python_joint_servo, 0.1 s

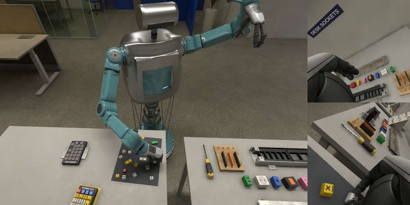R joints 45 25 -29 76 63 -77 -45, 549 -179 21, 0 0 -100, 43 90 0, 2, tips 15 34 124, 16 60 126, 7 44 71. L joints 134 56 -66 94 93 -115 40, 397 320 530, 0 0 -100, -100 0 0, 96, tips 15 12 123, 21 -106 124, 4 -106 125. Torso joints 354. Base. Camera 939 -332 819, -69 26 -68, 35 94 0
right.servo_j([0.787, 0.432, -0.501, 1.331, 1.098, -1.339, -0.782])
right.gripper.move(0.002)
right.move_thumb(0.015, 0.034, 0.124)
right.move_index(0.016, 0.060, 0.126)
right.move_middle(0.007, 0.044, 0.071)
left.servo_j([2.341, 0.969, -1.158, 1.649, 1.630, -2.009, 0.700])
left.gripper.move(0.096)
left.move_thumb(0.015, 0.012, 0.123)
left.move_index(0.021, -0.106, 0.124)
left.move_middle(0.004, -0.106, 0.125)
torso.move(0.354)
base.move(0.000, 0.000, 0.000)

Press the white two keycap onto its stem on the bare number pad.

right.servo_j([0.795, 0.441, -0.496, 1.357, 1.100, -1.360, -0.757])
right.gripper.move(0.000)
right.move_thumb(0.016, 0.046, 0.120)
right.move_index(0.017, 0.048, 0.122)
right.move_middle(0.007, 0.044, 0.068)
